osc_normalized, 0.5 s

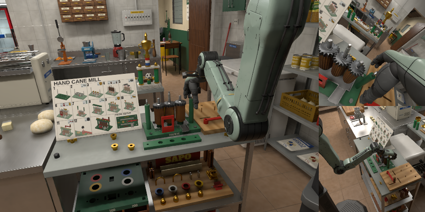R 533 -264 121, 6 -2 -100, 87 -49 6, 105, tips 19 -6 149, 31 118 150, 8 118 150, -13 48 79. Camera -122 492 515, 71 -59 -39, -66 -75 -5

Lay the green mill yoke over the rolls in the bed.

[-0.081, 0.223, 0.417, 0.002, 0.021, -0.001, -0.84, 0.000, 0.000, 0.000, 0.000, 0.000, 0.000, 0.000, 0.000, 0.000, 0.000, 0.000, 0.000]
